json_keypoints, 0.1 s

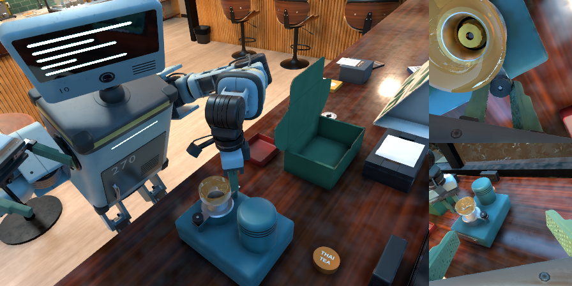R 344 -283 322, 77 49 -42, 51 -86 -7, 110. L 494 51 135, 0 -1 -100, -72 69 -1, 26. Base. Camera 846 -325 650, -58 55 -60, 74 66 -12
{"right": {"points": [252.3, -341.1, 372.7, 311.1, -227.1, 326.3, 377.2, -338.7, 317.8]}, "left": {"points": [493.6, 52.1, 255.2, 477.6, 67.4, 135.1, 510.6, 35.6, 135.4]}, "base": [0.0, 0.0, 0.000]}

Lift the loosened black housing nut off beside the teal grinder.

{"left": {"points": [493.1, 52.2, 255.4, 476.0, 60.5, 135.3, 511.6, 42.9, 135.5]}, "base": [-0.1, 0.2, 0.000]}
